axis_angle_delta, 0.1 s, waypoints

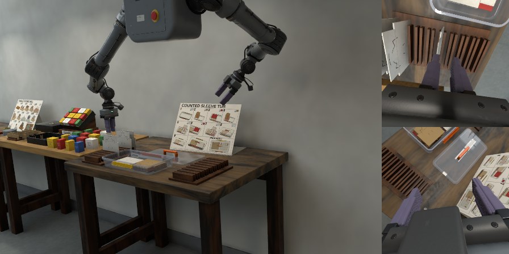R 389 71 1141, -38 56 -74, 53 79 32, 94. L 87 650 971, -1 0 -100, -99 -14 1, 22. Base. Camera -1108 -1337 1398, 66 73 -19, 73 -68 -6

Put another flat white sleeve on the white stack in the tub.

right position: 0.0 0.0 0.0; rotation: -0.45 0.67 0.59 0.1
left position: 1.6 3.5 0.2; rotation: -0.14 0.99 0.03 3.3
base: 0.0 0.0 0.0
